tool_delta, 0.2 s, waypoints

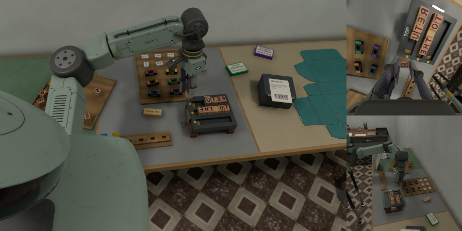R 107 736 670, 5 99 -12, 45 -13 -88, 23. Base. Camera 865, 6 80 60, 100 -7 0

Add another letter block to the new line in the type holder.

R536520502499497528495 B500500500
